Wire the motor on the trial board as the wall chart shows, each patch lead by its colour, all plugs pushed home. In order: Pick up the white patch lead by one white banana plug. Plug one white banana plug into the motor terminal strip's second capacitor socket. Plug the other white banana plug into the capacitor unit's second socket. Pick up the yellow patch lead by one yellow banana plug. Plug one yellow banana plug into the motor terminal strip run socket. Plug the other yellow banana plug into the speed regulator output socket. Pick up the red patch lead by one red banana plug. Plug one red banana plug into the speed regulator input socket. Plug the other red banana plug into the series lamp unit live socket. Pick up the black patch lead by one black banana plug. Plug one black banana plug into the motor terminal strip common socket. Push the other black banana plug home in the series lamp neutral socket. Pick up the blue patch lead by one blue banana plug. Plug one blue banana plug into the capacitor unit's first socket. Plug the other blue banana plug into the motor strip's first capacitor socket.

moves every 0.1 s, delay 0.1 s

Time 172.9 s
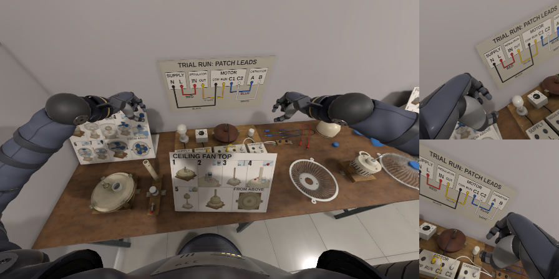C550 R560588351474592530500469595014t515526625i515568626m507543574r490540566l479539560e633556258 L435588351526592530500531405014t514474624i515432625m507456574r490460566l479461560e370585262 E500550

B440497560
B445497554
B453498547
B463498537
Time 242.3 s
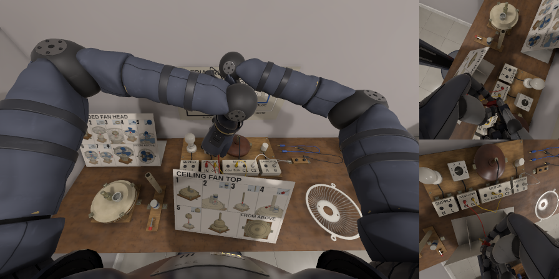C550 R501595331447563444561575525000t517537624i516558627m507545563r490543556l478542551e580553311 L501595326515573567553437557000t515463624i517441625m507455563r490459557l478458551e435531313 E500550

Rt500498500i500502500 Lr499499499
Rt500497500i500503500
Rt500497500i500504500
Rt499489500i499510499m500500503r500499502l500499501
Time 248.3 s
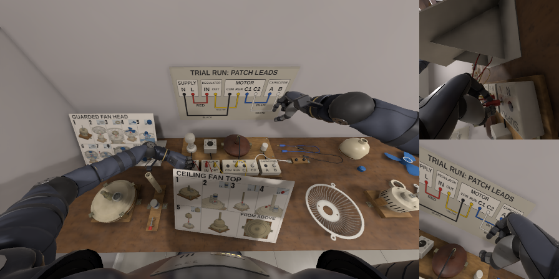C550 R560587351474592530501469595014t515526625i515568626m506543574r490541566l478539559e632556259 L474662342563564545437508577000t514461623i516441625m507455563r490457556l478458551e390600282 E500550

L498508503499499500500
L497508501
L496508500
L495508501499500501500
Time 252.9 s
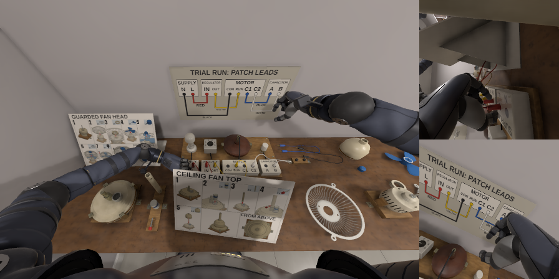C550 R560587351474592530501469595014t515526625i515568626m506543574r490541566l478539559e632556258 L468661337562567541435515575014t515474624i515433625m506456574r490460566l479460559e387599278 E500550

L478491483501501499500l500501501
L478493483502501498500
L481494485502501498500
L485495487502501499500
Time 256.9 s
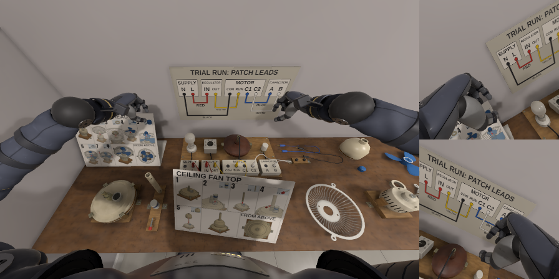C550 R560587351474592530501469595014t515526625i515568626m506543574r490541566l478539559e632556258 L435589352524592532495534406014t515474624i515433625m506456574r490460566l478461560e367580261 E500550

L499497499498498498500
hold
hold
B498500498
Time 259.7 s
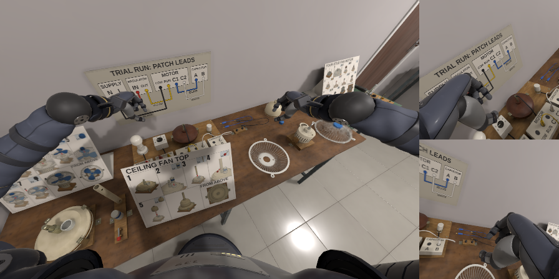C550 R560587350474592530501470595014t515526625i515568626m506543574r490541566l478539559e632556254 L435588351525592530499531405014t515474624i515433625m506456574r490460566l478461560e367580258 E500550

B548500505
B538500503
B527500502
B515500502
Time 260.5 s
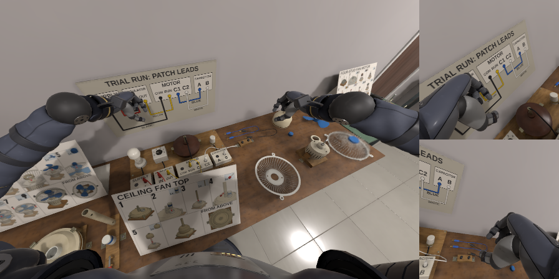C550 R560587351474592530501469595014t515526625i515568626m506543574r490541566l478539559e632556257 L435587351525592530499531405014t515474624i515433625m506456574r490460566l478461560e367580263 E500550

B500500549
R498501502 L498501501 B500500559
B500500566
R499499499 L499499498 B500500571
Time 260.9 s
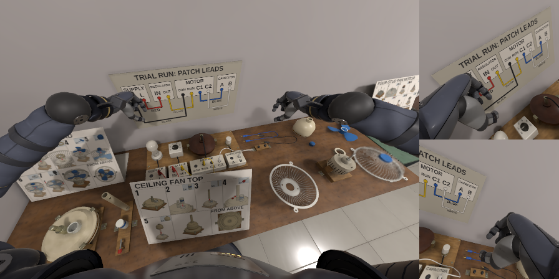C550 R560588351474592530501470595014t515526625i515568626m506543574r490541566l478539559e633556254 L435588351525592530499531405014t515474624i515433625m506456574r490460566l478461560e368579264 E500550

B500500574
R499499500 L499500499 B500500575
B500500574
B500500571
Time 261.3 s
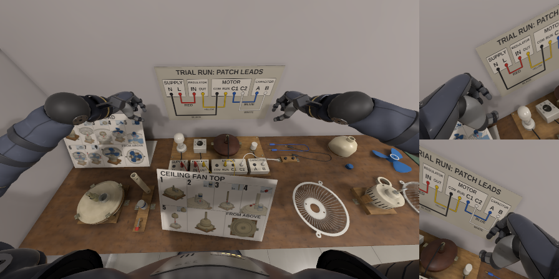C550 R560587351474592530501470595014t515526625i515568626m506543574r490541566l478539559e633556255 L434588351525592530499531405014t515474624i515433625m506456574r490460566l478461560e368579265 E500550

B500500565
B500500556
R501500499 L501500500 B500500546
B500500536
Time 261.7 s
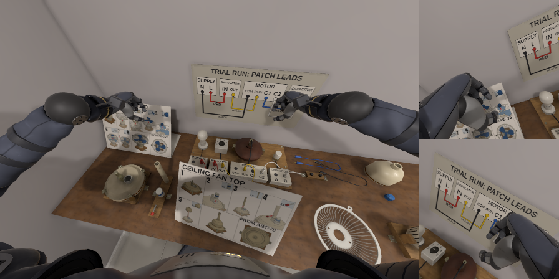C550 R560587351474592530501470595014t515526625i515568626m506543574r490541566l478539559e633556256 L434588351526592530499531405014t515474624i515433625m506456574r490460566l478461560e368579263 E500550

R502500499 L502500501 B500500524
B500500511
R502500499 L502499500
hold
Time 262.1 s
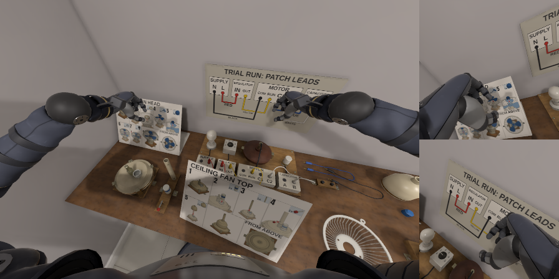C550 R560587351474592530501470595014t515526625i515568626m506543574r490541566l478539559e632556258 L435588351526592530499531405014t515474624i515433625m506456574r490460566l478461560e367580261 E500550

hold
hold
hold
R507507501498502499500
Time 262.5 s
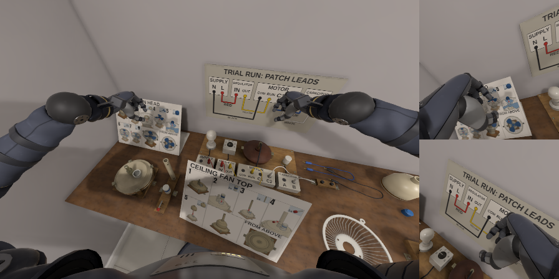C550 R560587351474592530501469595014t515526625i515568626m506543574r490541566l478539559e632556258 L435587351525592530499531405014t515474624i515433625m506456574r490460566l478461560e367580262 E500550

R515516502497505499500
R523524502496506498500
R530529502494507498500
R535532501493507498500
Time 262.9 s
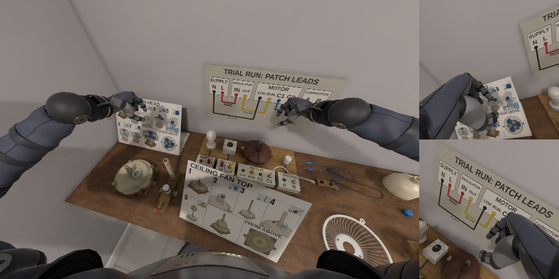C550 R568595351478594526507475596014t515526625i515568626m506543574r490541566l478539559e632557256 L435587351525592530499531405014t515474624i515433625m506456574r490460566l478461560e367580262 E500550

R537535500493508497500
R540535499493508497500
R540534499493508497500
R541534498494508497500
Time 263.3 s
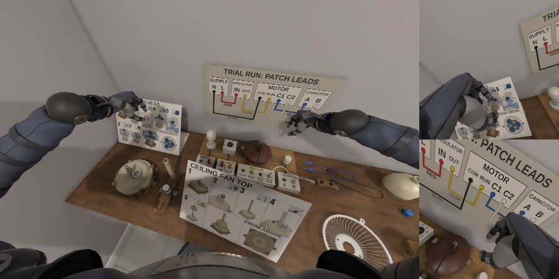C550 R585610351484597518518485597014t515526625i515568626m506543574r490541566l478539559e634558252 L435587351525592530499531405014t515474624i515433625m506456574r490460566l478461560e367580262 E500550

R542534497494508497500
R542532495494507497500
R543531495494507498500
R543530494495508498500
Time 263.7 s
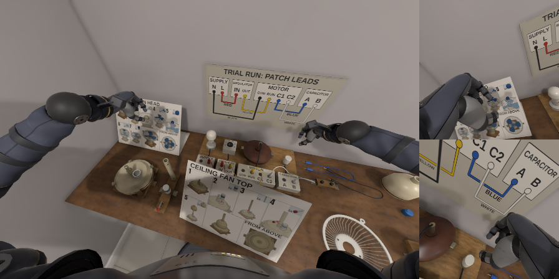C550 R603625349490599510528493596014t515526625i515568626m506543574r490541566l478539559e634559249 L435587351525592530499531405014t515474624i515433625m506456574r490460566l478461560e367580262 E500550

R544530493495508497500
R544529492496508497500
R544528492497508498500
R545527491497507498500
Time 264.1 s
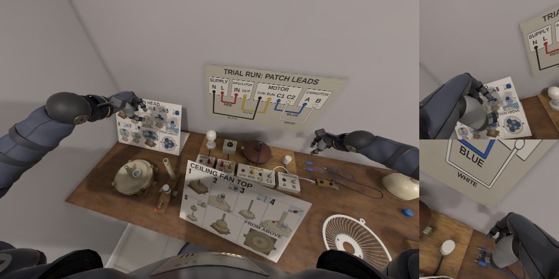C550 R623639345494600504540499592014t515526625i515568626m506543574r490541566l478539559e634561248 L435587351525592530499531405014t515474624i515433625m506456574r490460566l478461560e367580262 E500550

R545527491497507498500e500500503
R545527490498508499500
R545526490499508499500
R544529489500507499500
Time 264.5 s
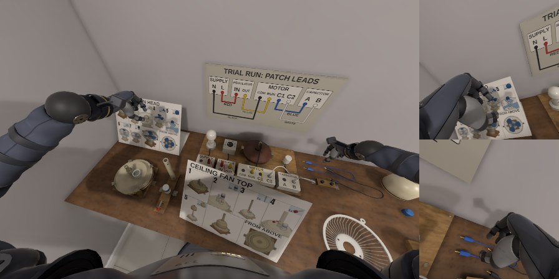C550 R643650341496600501550501587014t515526625i515568626m506543574r490541566l478539559e634561249 L435587351525592530499531405014t515474624i515433625m506456574r490460566l478461560e367580262 E500550

R542529489500507499500
R536529490501507499500
R527527493501505499500
R517524496500504499500
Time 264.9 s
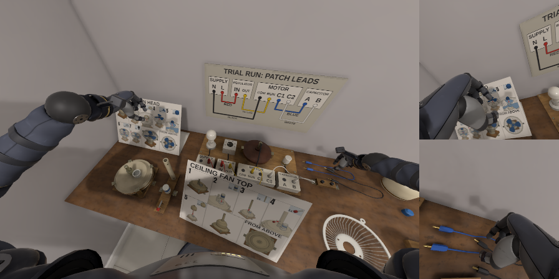C550 R660663337496600502558501581014t515526625i515568626m506543574r490541566l478539559e632566253 L435587351525592530499531405014t515474624i515433625m506456574r490460566l478461560e367580262 E500550

R509519498
R503511499
hold
R501500500
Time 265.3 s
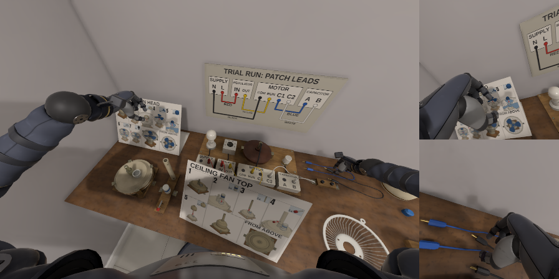C550 R663670335497600502560500580014t515526625i515568626m506543574r490541566l478539559e631571257 L435587351525592530499531405014t515474624i515433625m506456574r490460566l478461560e367580262 E500550

hold
R500500500
R500501501500501500500
R499504505
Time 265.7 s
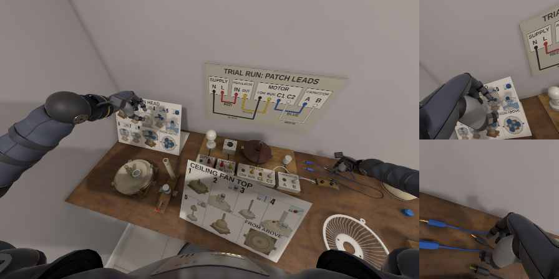C550 R664670336497600502560500580014t515526625i515568626m506543574r490541566l478539559e630571257 L435587351525592530499531405014t515474624i515433625m506456574r490460566l478461560e367580262 E500550

R498509509501502500500
R498512510
R499513509500501500500
R500512506
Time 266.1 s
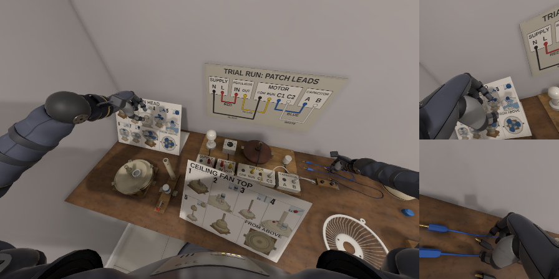C550 R663674339497600503562500578014t515526625i515568626m506543574r490541566l478539559e629574261 L435587351525592530499531405014t515474624i515433625m506456574r490460566l478461560e367580262 E500550

R500510503500501500500
hold
Ri500501500
R500505500t499506500i500495500
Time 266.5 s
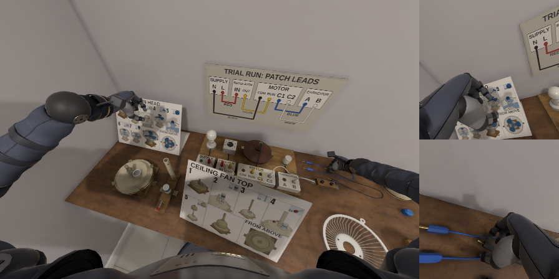C550 R664676341497600503563499578014t515526625i515567626m506543574r490541566l478539559e627577264 L435587352526592530499531405014t515474624i515433625m506456574r490460566l478461560e367580262 E500550

hold
Rt500506499i500496500
Rt500506500i500494500
Ri501494500
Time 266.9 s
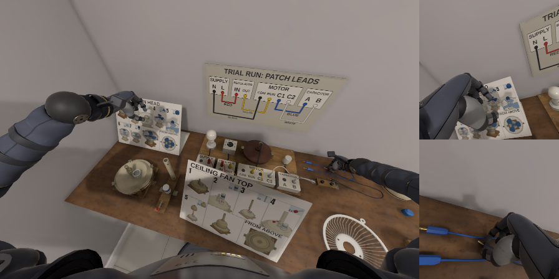C550 R664676341497600504563499578006t515533624i515564626m506543574r490541566l478539559e627577264 L435587351525592530499531405014t515474624i515433625m506456574r490460566l478461560e367580262 E500550

Rt500504500i500497500
Rt500505500i500499499
Rt500505500
Rt500502499i501493498
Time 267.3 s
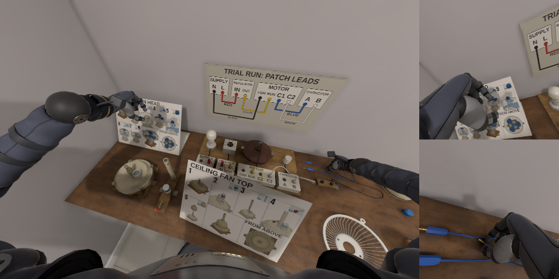C550 R664676341497600504563499578001t515537625i515563626m506544574r490541566l478539559e627577264 L435587351525592530499531405014t515474624i515433625m506456574r490460566l478461560e367580262 E500550

Rt501508497i502486497m500500498r500500499l501500499
Rt502514494i504480494m500500497r500500497l501500497
Rt502517493i504478492m500500497
Rm500500497r500500497
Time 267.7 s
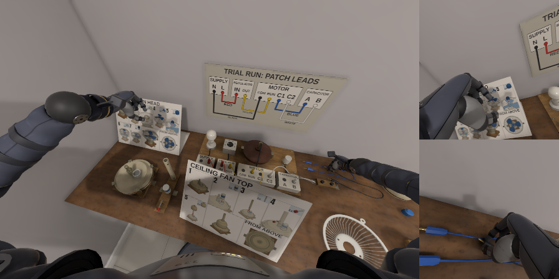C550 R664676341498600504563499577000t515540624i516562626m506544572r490541564l479539557e626577264 L435587351525592530499531405014t515474624i515433625m506456574r490460566l478461560e367580262 E500550

Rm500500497r500500497l501500498
R497503498t501508497i502484495m500500497l501501498
R497501498t500504499i501489497m500500497r500500497l500500498
R498497498
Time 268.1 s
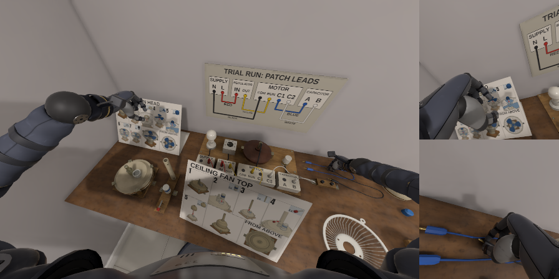C550 R664676341497600503563499578000t515540624i516561626m506544568r490540561l479540555e627577264 L435587351525592530499531405014t515474624i515433625m506456574r490460566l478461560e367580262 E500550

R499493499i501489497r500501499l500501500
R499488499m500500501r500501501
R499485500l500500501
R500487500
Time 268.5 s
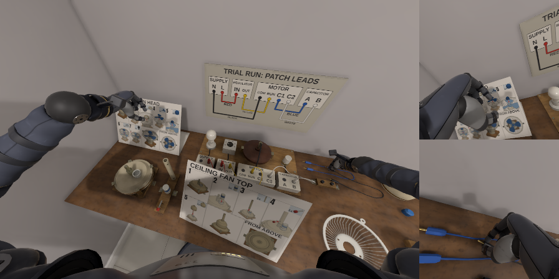C550 R663673340497600502563500578000t515538624i516559626m506544567r490541560l479541554e628575262 L435587351525592530499531405014t515474624i515433625m506456574r490460566l478461560e367580262 E500550

hold
hold
R500500500
hold
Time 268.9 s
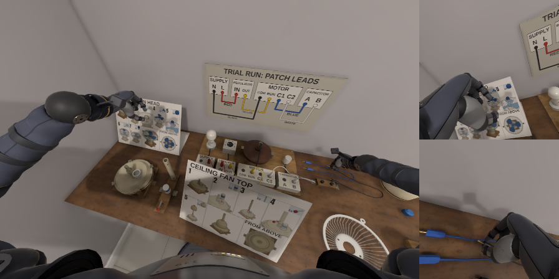C550 R663670341497600502563500578000t515538624i516559626m506544568r490541561l478540555e629573261 L435587351525592530499531405014t515474624i515433625m506456574r490460566l478461560e367580262 E500550

R500503499
R500510500
R500514500
R500513500
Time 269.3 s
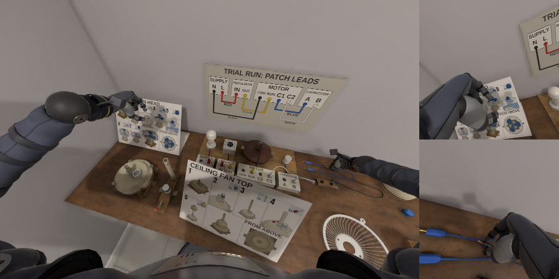C550 R663673341497600503563500578000t515538624i516559626m506544568r490541561l478540555e628574262 L435587351525592530499531405014t515474624i515433625m506456574r490460566l478461560e367580262 E500550

R500509500
R500505500
R499503499t501504499i501496499
Rt500501500i500501500
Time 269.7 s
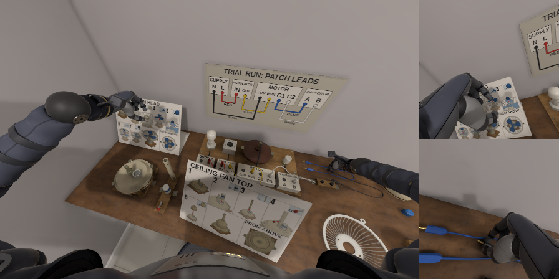C550 R663676341497600503563500578000t515538624i516559626m506544568r490541561l478540555e627577263 L435587351525592530499531405014t515474624i515433625m506456574r490460566l478461560e367580262 E500550

R500503500t500498500i500501500
Rt500497500i499502500
Rt500496500i499504500
Rt500494500i499505500m500500501r500500501l500500501
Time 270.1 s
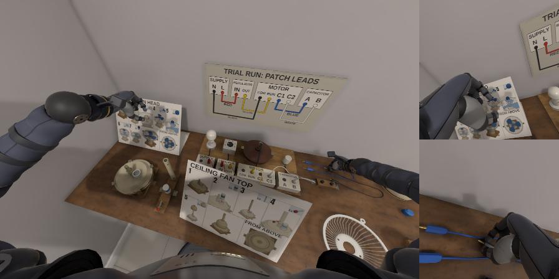C550 R663676341497600503563500578002t514535625i516561626m506544568r490541561l478540555e627577263 L435587351525592530499531405014t515474624i515433625m506456574r490460566l478461560e367580262 E500550

Ri499506500m500500502r500500502l500500502
Ri499506500m500500502l501499503
Rt501499500i499504500m500500502r500500502
Rm500500502r500500502l500500502
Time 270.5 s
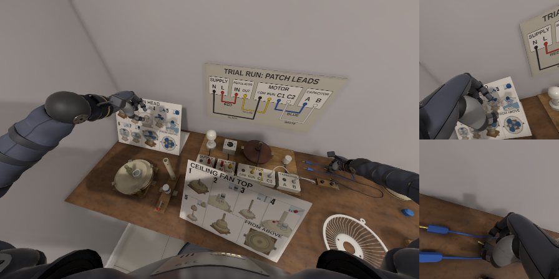C550 R663677341497600503563500578009t514530625i515564625m506544570r490541563l479539557e627577263 L435587351525592530499531405014t515474624i515433625m506456574r490460566l478461560e367580262 E500550

R500502500m500500502r500500502l500500502
R500504500m500500502r500500502
R500505500m500500502
Rr500499501
hold
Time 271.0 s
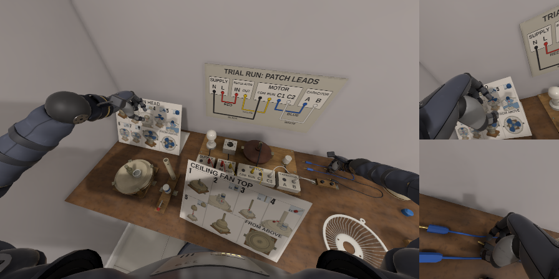C550 R663677341497600503563499578009t515530625i515564625m506544573r490541565l478539560e627578264 L435587352526592530499531405014t515474624i515433625m506456574r490460566l478461560e367580262 E500550

Rt500505500i500497501m500500501
hold
Rt500506499i500496500
Rt500507499i501493499
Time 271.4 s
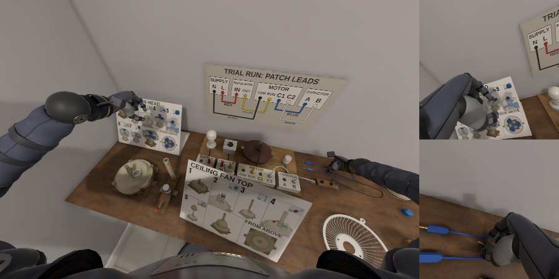C550 R664677341497600503563500578006t515532625i515563626m506544574r490540566l479539560e627578264 L435587352526592530499531405014t515474624i515433625m506456574r490460566l478461560e367580262 E500550

Rt500505500i501493500
Rt500499500i500498500
Rt500507498i501491497m500500499r500500499l500500499
Rt501516495i503484494m500500497r500500497l501500497
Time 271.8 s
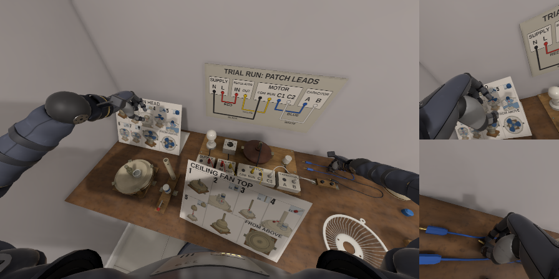C550 R664677341497600503563499578002t515535625i515560626m506544574r490540566l479539560e627578264 L435587351525592530499531405014t515474624i515433625m506456574r490460566l478461560e367580262 E500550

Rt502520493i504479492
Rm500500497r500500497l501501497
Rm500500497r500500497l501501497
Rm500500497
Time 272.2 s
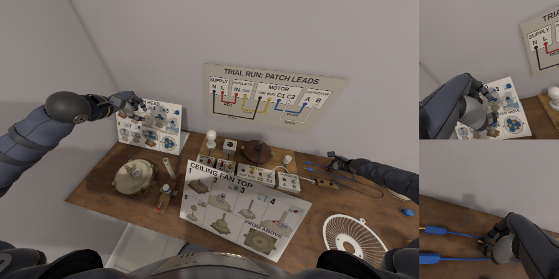C550 R664677341498600503563499577000t515537624i517559626m506544571r490540562l479539556e626578264 L435587352525592530499531405014t515474624i515433625m506456574r490460566l478461560e367580262 E500550

R497503500m500500497r500500497l500500498
R497500500
R498495500m500500497r500501497l500500498
R499491500
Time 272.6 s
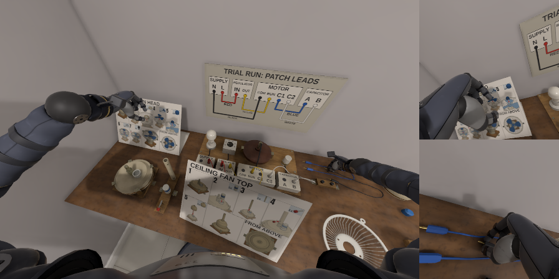C550 R663676341497600503563500578000t515537624i518559626m507544567r490540559l479540554e626577263 L435587351525592530499531405014t515474624i515433625m506456574r490460566l478461560e367580262 E500550

R500488499m500500497l500501498
R499485499m500500497r499501498
R500487500
hold
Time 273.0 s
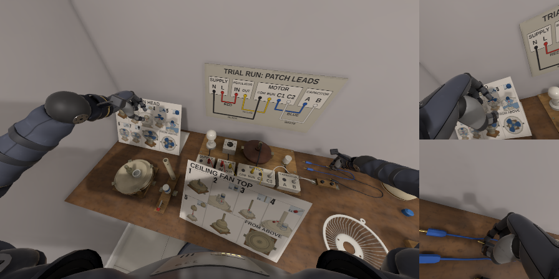C550 R663671341497600503563500578000t515537624i518559626m507544564r490541557l478541552e628574261 L435587351525592530499531405014t515474624i515433625m506456574r490460566l478461560e367580262 E500550

R500499500m500501499r500502499l500501499
hold
hold
R499489500e503492499
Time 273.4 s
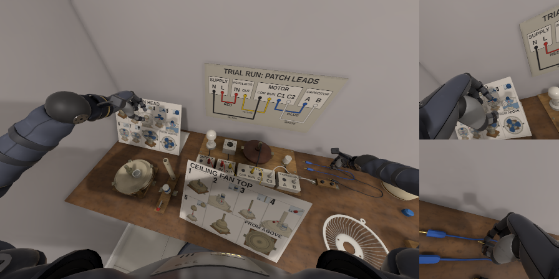C550 R663670340497600502563500578000t515537624i518559626m507545562r490543556l478542551e629573260 L435587351525592530499531405014t515474624i515433625m506456574r490460566l478461560e367580262 E500550

R499476500
R500466500500499500500
R500459499
R499452499501498500500
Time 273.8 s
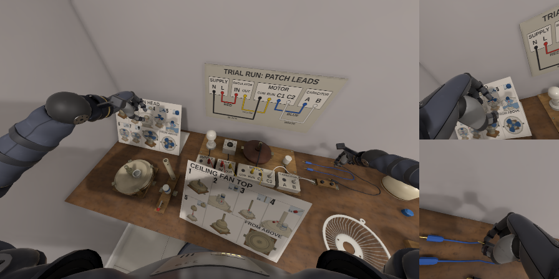C550 R663659341497600503562500578000t515537624i518559626m507545562r490543556l478542551e631568257 L435587351525592530499531405014t515474624i515433625m506456574r490460566l478461560e367580262 E500550

R498448500501497500500t504518494
R497446500502497500500
R497446500502497501500
R497447500502496501500
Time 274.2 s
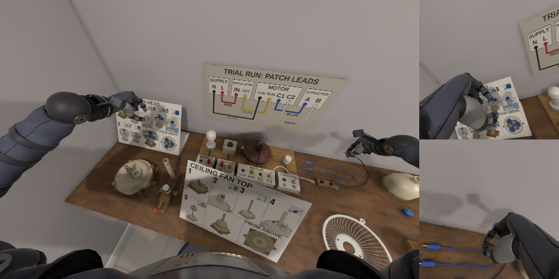C550 R662636341498600505559497580000t515537625i518558626m507545562r490543556l478542551e634560246 L435587351525592530499531405014t515474624i515433625m506456574r490460566l478461560e367580262 E500550

R496447500502495501500
R495447500502495501500
R494446500503494501500
R493446500503494501500
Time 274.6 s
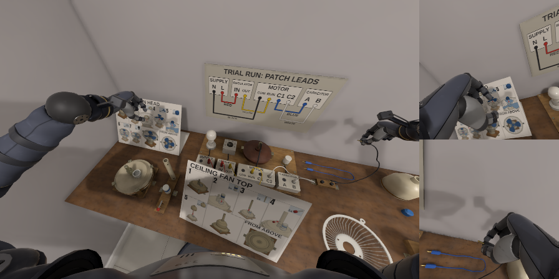C550 R660613341496600508553495584000t515537625i518558626m507545562r490543556l478542551e635555238 L435587351525592530499531405014t515474624i515433625m506456574r490460566l478461560e367580262 E500550

R492447500503493501500
R491448500504492501500
R490448501505492502500
R488448500505492502500
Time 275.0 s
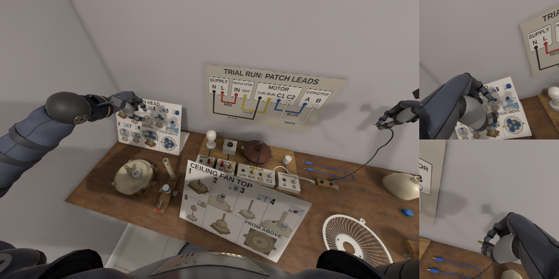C550 R656589341493599514544490589000t515537625i518558626m507545562r490543556l478542551e636553234 L435587351525592530499531405014t515474624i515433625m506456574r490460566l478461560e367580262 E500550

R486449500505492501500
R484449500505491501500
R482450500505490502500
R480451501506490502500
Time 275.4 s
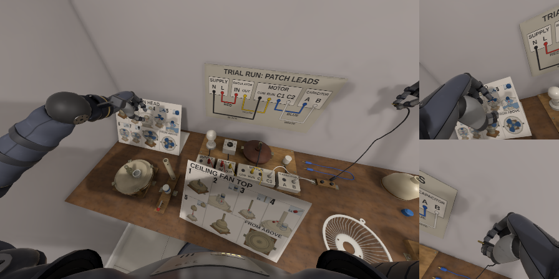C550 R650566341489597520532484593000t515537625i518558626m507545562r490543556l478542551e636552235 L435587351525592530499531405014t515474624i515433625m506456574r490460566l478461560e367580262 E500550

R478452501506490501500
R476453500506490501500
R473454500506490501500
R470455500507491500500e497493513
